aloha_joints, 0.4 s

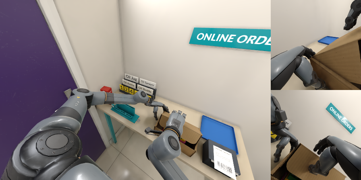R joints 16 14 -60 119 -47 -87 66, 488 8 170, 57 -7 -82, 81 -10 58, 46, tips 16 15 123, 26 77 124, 6 77 125, -15 78 121. L joints 52 60 -76 81 -40 29 142, 580 82 61, -21 -49 -85, -82 56 -12, 79, tips 17 1 123, 28 -96 124, 6 -94 125, -17 -94 121. Torso joints 662. Base. Camera 124 43 611, 69 40 -60, 50 -87 0
[0.902, 1.042, -1.322, 1.420, -0.700, 0.514, 2.480, 0.83, 0.017, 0.001, 0.123, 0.028, -0.096, 0.124, 0.006, -0.094, 0.125, -0.017, -0.094, 0.121, 0.275, 0.252, -1.048, 2.072, -0.826, -1.522, 1.151, 0.48, 0.016, 0.015, 0.123, 0.026, 0.077, 0.124, 0.006, 0.077, 0.125, -0.015, 0.078, 0.121, 0.662, 0.000, 0.000, 0.000]

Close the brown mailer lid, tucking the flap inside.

[0.902, 1.041, -1.321, 1.419, -0.699, 0.517, 2.477, 0.81, 0.017, 0.001, 0.124, 0.028, -0.091, 0.125, 0.006, -0.095, 0.125, -0.017, -0.094, 0.121, 0.270, 0.263, -1.044, 2.053, -0.827, -1.497, 1.173, 0.46, 0.018, 0.016, 0.124, 0.026, 0.078, 0.125, 0.006, 0.077, 0.125, -0.015, 0.078, 0.121, 0.662, 0.000, 0.000, 0.000]
